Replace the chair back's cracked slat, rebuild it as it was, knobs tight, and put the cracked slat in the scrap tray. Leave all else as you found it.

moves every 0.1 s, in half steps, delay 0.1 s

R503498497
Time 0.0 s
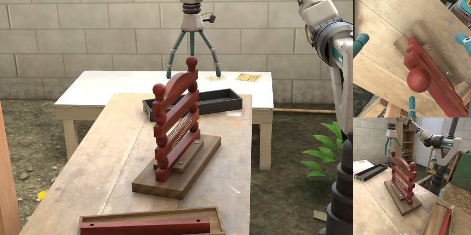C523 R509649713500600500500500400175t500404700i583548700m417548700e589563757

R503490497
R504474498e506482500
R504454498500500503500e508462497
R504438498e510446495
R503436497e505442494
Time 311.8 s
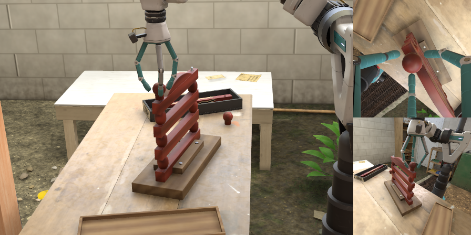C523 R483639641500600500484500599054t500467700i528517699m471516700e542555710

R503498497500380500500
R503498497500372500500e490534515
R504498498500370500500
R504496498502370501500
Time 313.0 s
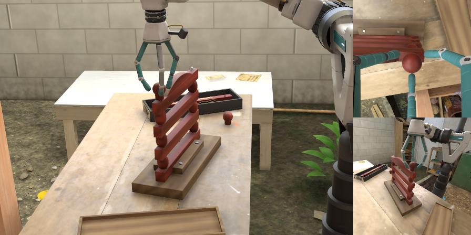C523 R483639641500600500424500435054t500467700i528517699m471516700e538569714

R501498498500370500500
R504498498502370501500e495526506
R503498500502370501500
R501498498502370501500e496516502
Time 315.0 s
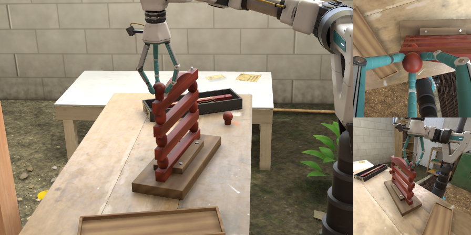C523 R483639641500600500579500561032t500478699i520511699m481511699e534582715

R504494498500544500500
R504494498500586500500t500536485
R504494498500618500500e504484501
R504494498500630500500
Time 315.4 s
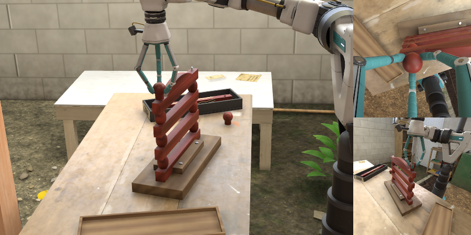C523 R483640641500600500591500542031t500479698i519511699m482511699e534582715

R504494498500632500500
R504494498502632501500e507484504
R505494497502632501500
R505494497502632501500e507478501
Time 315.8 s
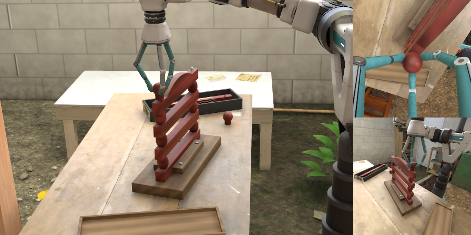C523 R482640641500600500594500465031t500479698i519511699m481511699e535579715

R505494497500630500500
R505494497499630502500e509476502
R504494495500632500500
R504494495500632500500
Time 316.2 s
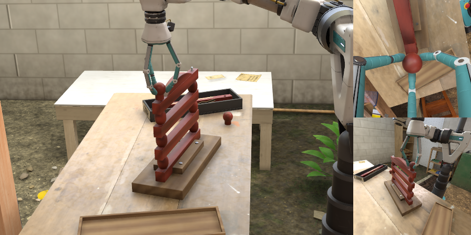C523 R483640641500600500541500409031t500479698i519511699m481511699e536575715

R504494495500632500500e504480495
R504494495502630501500
R504494495502630501500
R504494495500630500500e508478499
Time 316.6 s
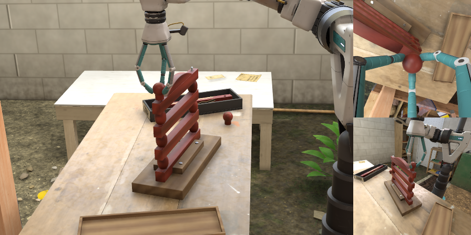C523 R483640641500600500462500407031t500479698i519511699m481511699e537571714

R503494497500632500500
R503494497500632500500e508476497
R503494497500630500500
R503494497500630500500e508474494
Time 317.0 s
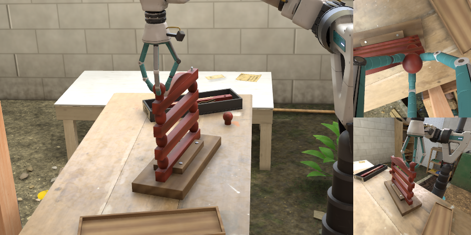C523 R483640641500600500407500463031t500479698i519512699m481511699e539567714

R503494497500630500500
R503494497502632501500
R503494497500632500500e509472492
R503494497500630500500
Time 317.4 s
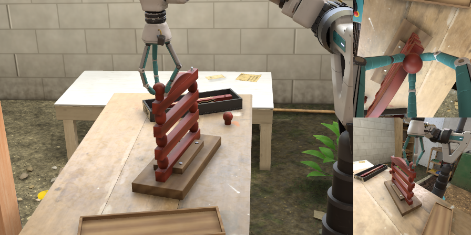C523 R483640641500600500409500541031t500479698i519512699m481511699e540562712

R503494497500630500500
R503494497500624500500t500527490i464479483m536479483e509472489
R503494497500588500500t500509497i487492496m513492496
R503494497500546500500t500499500i500500501m499500500
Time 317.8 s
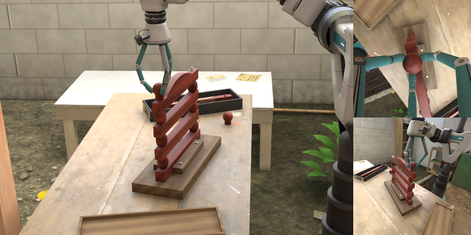C523 R483640641500600500465500593031t500479698i519512699m481511699e542557710

Rt500499500i501501500m499500500
Rt500499500m499500500
Rt500498500i501501499m499500500
R503498500t500494500i504503499m495502499
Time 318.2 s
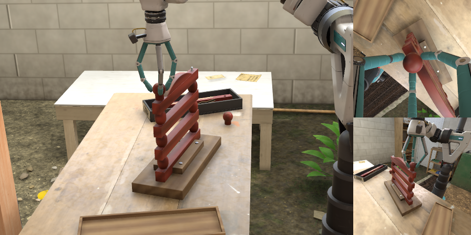C523 R483639640500600500484500599037t500477698i522513699m479513700e542555710

Rt500491501i508504500m492504500
Ri506503500
hold
R503498497502476501500m499500500
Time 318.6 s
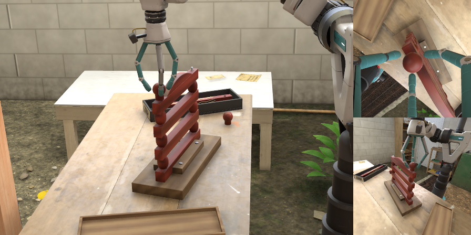C523 R483639641500600500484500599053t500468699i529517699m471517699e542555710

R503498497502434501500t500499500
R503498497500396500500e493530515
R501498498500378500500
R501498498500372500500e491532513
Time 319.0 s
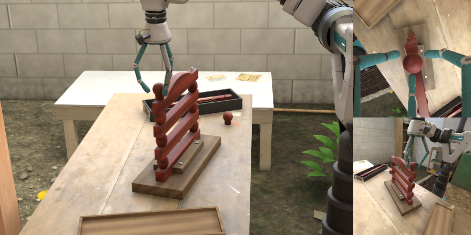C523 R483639641500600500445500584054t500467699i529517699m471517699e541558711

R503498497500370500500
R503496497500370500500e492526509
R501498498500370500500
R503498500500370500500
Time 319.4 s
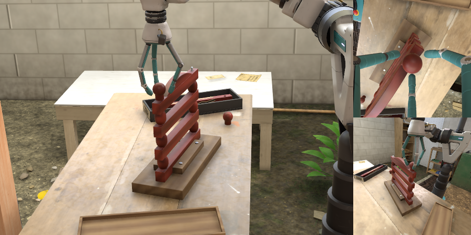C523 R483639641500600500402500519054t500467699i529517699m471517699e540563713

R504498498500370500500e491530508
R503498497500370500500
R503498497502370501500
R503498497502368501500e493524505
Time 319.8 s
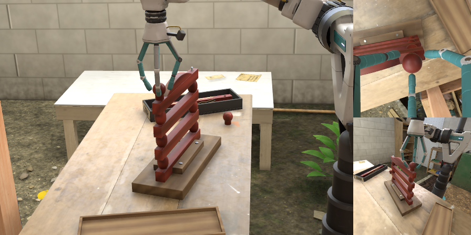C523 R483639641500600499418500443054t500467699i529517699m471517699e539568714

R501498498502368501500
R501498498501370498500
R503498497501370498500e493524502
R501498498500370500500
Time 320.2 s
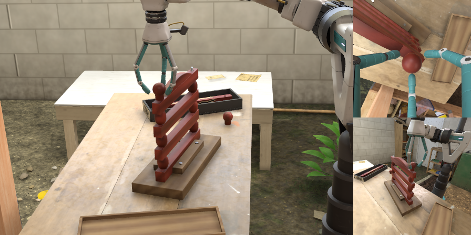C523 R483639641500600500484500401054t500467699i529517699m471517699e537572715

R503496497500370500500e495522503
R503496497500370500500
R503498497500370500500e496516502
R503498497502370501500
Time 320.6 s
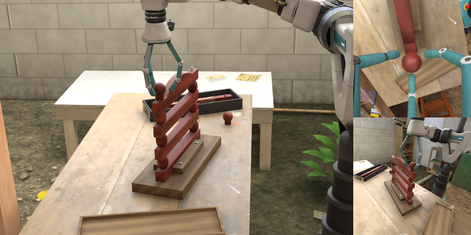C523 R483639641500600500559500419054t500467699i529517699m471517699e536576715

R501498498502370501500
R503498500500370500500e494520500
R501498498500370500500
R503498497500370500500
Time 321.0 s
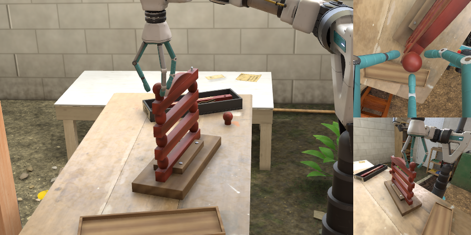C523 R483639641500600500599500486054t500467699i529517699m471517699e535579715

R503496497500368500500e496518502
R504498498500392500500t500505500i496497500m505497500
R503496497500434500500t500510500i491495500m510495500
R503500497500472500500t500511500i490494500m510494500
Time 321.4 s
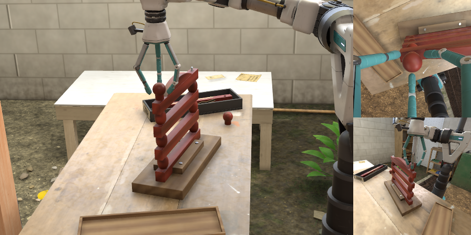C523 R483639641500600500583500556048t500470699i527515699m473515699e534581715

Rt500511500i490495500m510494500
Rt500505499i494496498m506496498
Rt500516494i478486491m522487491
Rt500529488i463478482m537479482
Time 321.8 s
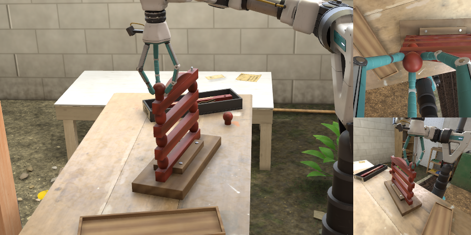C523 R483639641500600500579500561034t500477700i521513700m480511700e534582715

Rt500534486i458475478m542476478
R503496500500524500500t500534486i457474477m542475477
R503496500500566500500i456474477m542474477
R503496500502604501500t500534486i455474476m543474476
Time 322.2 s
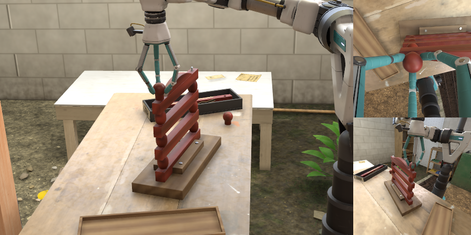C523 R483640641500600500584500555031t500479698i520512699m482511699e534582715

R504496498502624501500t500535485i454473475m544474475e507482504
R504496498502630501500m545474475
R504496498500630500500e509480505
R504496498500630500500i454474475
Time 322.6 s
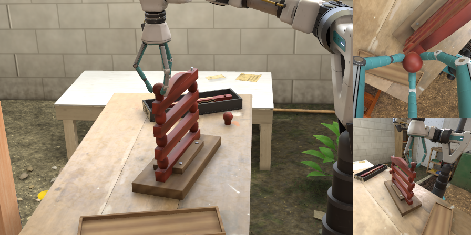C523 R483640641500600500599500484031t500478698i520511699m482511699e535580715

R504496498500630500500e509482505
R504496498500632500500
R504496498502632501500
R505496497502630501500e507480501
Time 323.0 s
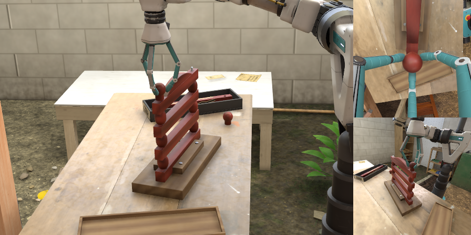C523 R482640641500600500557500418031t500479698i520512698m482511699e536576715

R505496497502630501500
R505496497500630500500
R505496497500630500500e505478497
R504496495500630500500
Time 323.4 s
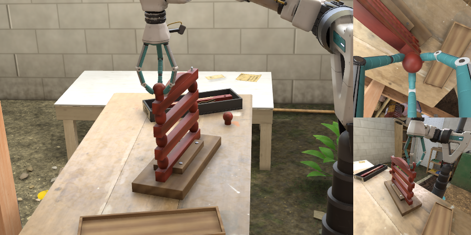C523 R483640641500600500491500400031t500479698i519512698m481511699e537573715

R504496495500630500500
R504496495500632500500e507476495
R504496495500632500500
R504494495500630500500
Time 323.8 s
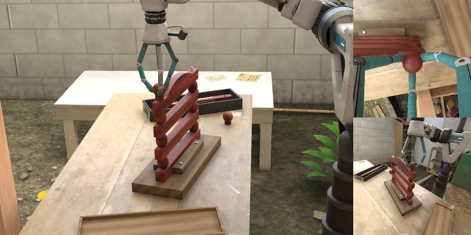C523 R483640641500600500422500437031t500479698i519512698m482511699e538569714

R504496495500630500500e507478495
R504496495500630500500t500534486i455472475
R502496494500630500500
R501496496500630500500e509472492
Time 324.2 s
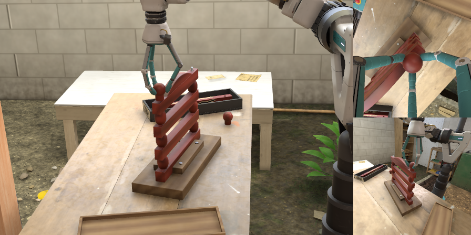C523 R483640641500600500402500522031t500479698i519512698m482511699e539564713

R501496496500632500500
R503496497500632500500
R503496497500630500500e511472491
R503496497500606500500t500518494i476485490m524486490
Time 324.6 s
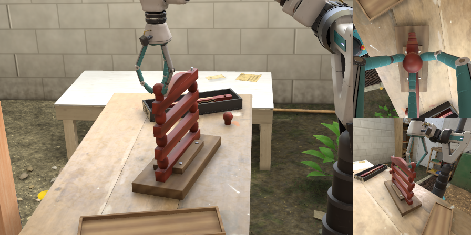C523 R483640641500600500448500585031t500479698i520512698m482511699e541559711

R503494497500566500500t500499500i499500500m500500501
Ri500501500m499500500
R501496498t500498500i501500500m499500500
R501498498500502500500t500499500i501500500m499500499
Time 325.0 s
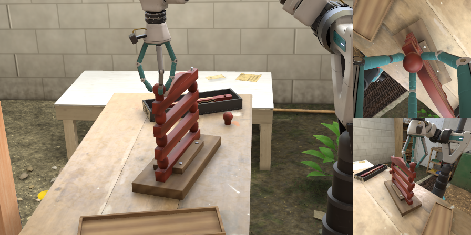C523 R483640641500600500484500599036t500477698i522513699m480513700e542556710

Rt500498500i501501500m498500500
Rt500491501i506503500m492504500
Ri506503500m492504500
Rm494503500
hold
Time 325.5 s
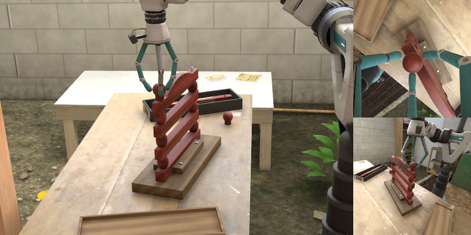C523 R483640641500600500484500599050t500468699i527516699m473516699e542556710

R503498497500476500500
R503498497500434500500
R503498497500396500500e493528515
R503496497500376500500
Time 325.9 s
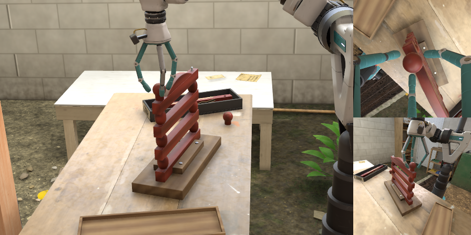C523 R483640641500600500470500595053t500467699i528516699m471517699e542557710

R505496497500370500500
R504498495500370500500e491530511
R504498495500370500500
R503496497500370500500
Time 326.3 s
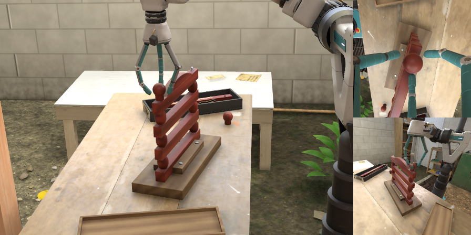C523 R483639640500600500417500556053t500467699i528516699m471517699e540562712

R504498498500370500500e494528510
R503498497500370500500
R503498497500370500500
R503498497500368500500e492524503
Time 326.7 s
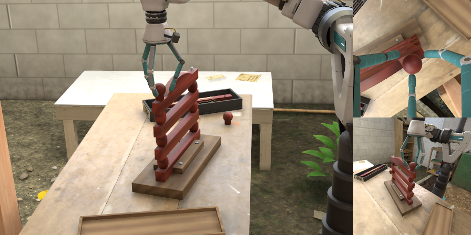C523 R483640640500600500402500480053t500467699i528516699m471517699e539567714

R501498498500368500500
R501496498500370500500
R503498497500370500500e493526505
R503498497502370501500
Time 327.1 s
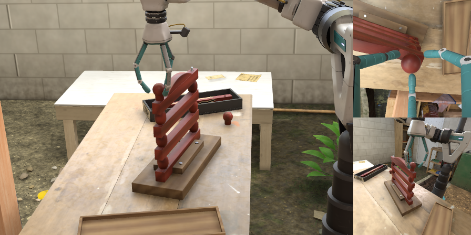C523 R483639640500600500456500410053t500467699i528516699m471517699e537571714

R503498497502370501500
R503498497502370501500e496522505
R501498498500370500500
R501498498500368500500e496516502
